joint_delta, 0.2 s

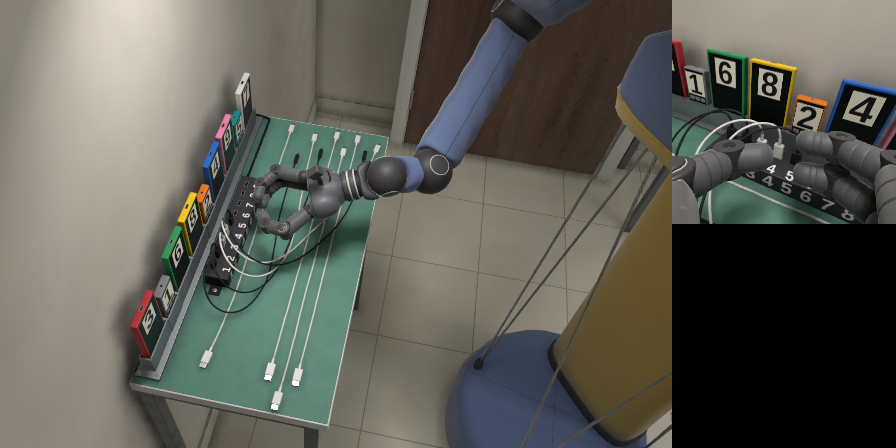R joints -12 40 -31 110 47 -31 113, 675 -439 907, 90 -31 -30, -30 -95 8, 18, tips 0 -21 159, 15 19 160, -15 19 160. Torso joints 929. Base. Camera 897 323 1889, -28 -54 -79, -91 41 4

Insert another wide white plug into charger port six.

R526542490518409463404500t500500500i500500500m500500500 B500500500
